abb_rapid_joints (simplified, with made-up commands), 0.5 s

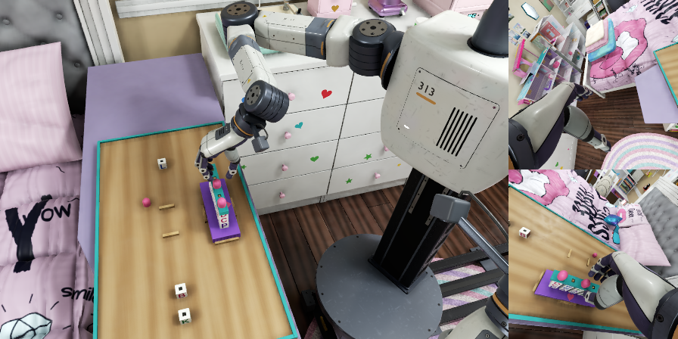R joints 76 71 -83 136 45 -95 100, 447 -310 895, 2 0 -100, 81 -59 1, 30, tips 15 24 124, 21 69 125, 4 69 126, -13 69 121, -28 69 109. L joints 85 50 -54 105 65 -98 45, 575 244 1093, 0 0 -100, -100 0 0, 96, tips 15 12 123, 21 -106 124, 4 -106 125, -13 -107 122, -28 -104 102. Torso joints 627. Base. Camera 779 212 1546, -45 -53 -72, -77 64 1
T_ROB_R: MoveAbsJ [76.0,71.2,-83.4,135.9,44.8,-95.1,99.5], v10, fine, tool0;
T_ROB_R: g_MoveTo 29.5;
T_ROB_R: Set_thumb [14.8,24.4,124.1];
T_ROB_R: Set_index [21.4,68.6,125.5];
T_ROB_R: Set_middle [4.1,69.3,125.6];
T_ROB_R: Set_ring [-12.8,68.7,121.3];
T_ROB_R: Set_little [-27.8,68.9,109.5];
T_ROB_L: MoveAbsJ [84.8,49.5,-54.1,105.1,65.3,-97.8,45.5], v10, fine, tool0;
T_ROB_L: g_MoveTo 96.0;
T_ROB_L: Set_thumb [15.1,12.0,123.1];
T_ROB_L: Set_index [21.1,-105.7,124.2];
T_ROB_L: Set_middle [4.0,-106.2,125.3];
T_ROB_L: Set_ring [-12.5,-106.9,121.5];
T_ROB_L: Set_little [-28.1,-104.4,102.2];
Set_torso [627.3];
Set_base [0.0,0.0,0.0];

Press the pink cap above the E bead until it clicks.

T_ROB_R: MoveAbsJ [74.3,72.0,-84.0,138.0,43.6,-95.3,101.1], v40, fine, tool0;
T_ROB_R: g_MoveTo 29.6;
T_ROB_R: Set_thumb [14.8,24.5,124.1];
T_ROB_R: Set_index [21.5,68.9,125.6];
T_ROB_R: Set_middle [4.1,69.2,125.8];
T_ROB_R: Set_ring [-12.8,69.8,121.3];
T_ROB_R: Set_little [-27.3,71.4,109.5];
T_ROB_L: MoveAbsJ [84.9,49.5,-54.1,105.0,65.2,-97.8,45.4], v10, fine, tool0;
